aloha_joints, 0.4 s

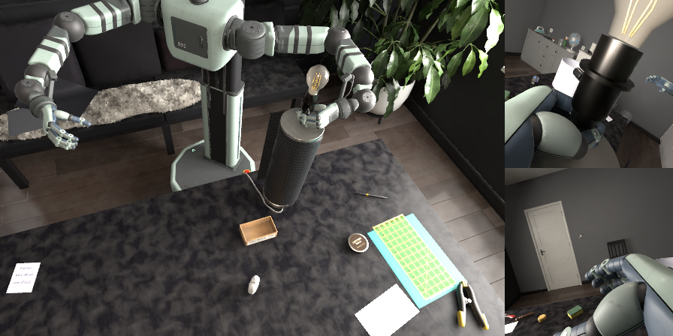R joints 97 26 73 53 -10 -44 -13, 665 -13 481, -26 90 -35, 90 36 26, 70, tips 13 -2 105, 18 80 106, 3 80 105, -11 81 102. L joints 85 121 100 93 34 -72 -36, 301 481 469, 10 -96 -25, -100 -10 0, 0, tips 13 -40 101, 19 -42 103, 4 -35 100, -9 -38 49. Torso joints 825. Camera 1054 625 1200, -56 -20 -81, -42 90 7
[1.477, 2.107, 1.751, 1.620, 0.594, -1.262, -0.623, 0.00, 0.013, -0.040, 0.101, 0.019, -0.042, 0.103, 0.004, -0.035, 0.100, -0.009, -0.038, 0.049, 1.693, 0.448, 1.281, 0.920, -0.182, -0.763, -0.230, 0.86, 0.013, -0.002, 0.105, 0.018, 0.080, 0.106, 0.003, 0.080, 0.105, -0.011, 0.081, 0.102, 0.825]

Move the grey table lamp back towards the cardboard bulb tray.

[1.456, 2.203, 1.774, 1.637, 0.600, -1.273, -0.637, 0.00, 0.022, -0.080, 0.063, 0.013, -0.019, 0.089, 0.002, -0.019, 0.087, -0.009, -0.037, 0.049, 1.692, 0.453, 1.280, 0.926, -0.184, -0.761, -0.232, 0.87, 0.013, -0.003, 0.105, 0.018, 0.080, 0.106, 0.003, 0.081, 0.105, -0.011, 0.081, 0.102, 0.826]
